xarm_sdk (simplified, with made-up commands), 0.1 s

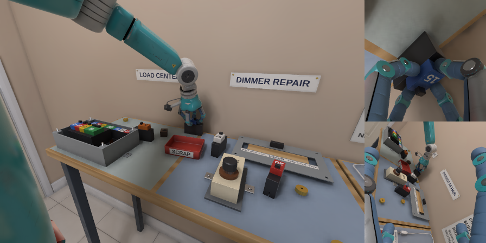R 403 -236 1166, 3 100 -7, 100 -3 4, 126, tips 0 -73 123, 72 0 123, 0 72 123, -72 0 123. L 574 492 911, 35 18 -92, -45 89 0, 35, tips 0 24 123, 17 0 120, 0 -24 123, -18 0 120. Base. Head 48 22. Camera 138 69 1149, 62 69 -37, 74 -67 0
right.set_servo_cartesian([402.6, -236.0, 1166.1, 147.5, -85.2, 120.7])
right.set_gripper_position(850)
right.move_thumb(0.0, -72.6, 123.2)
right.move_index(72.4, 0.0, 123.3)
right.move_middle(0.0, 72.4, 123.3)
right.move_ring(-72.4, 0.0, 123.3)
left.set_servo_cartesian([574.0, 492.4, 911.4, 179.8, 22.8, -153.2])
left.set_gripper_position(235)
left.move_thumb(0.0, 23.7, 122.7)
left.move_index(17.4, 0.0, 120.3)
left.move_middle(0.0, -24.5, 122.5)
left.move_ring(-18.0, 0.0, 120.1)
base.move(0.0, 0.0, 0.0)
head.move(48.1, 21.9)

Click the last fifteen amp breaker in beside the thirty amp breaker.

right.set_servo_cartesian([402.4, -236.1, 1166.2, 146.9, -85.2, 121.3])
left.set_servo_cartesian([573.7, 492.7, 920.0, 179.6, 22.7, -153.6])
left.set_gripper_position(126)
left.move_thumb(0.0, -5.2, 104.2)
left.move_index(-14.9, 0.0, 95.1)
left.move_middle(0.0, 15.4, 93.6)
left.move_ring(14.6, 0.0, 95.9)
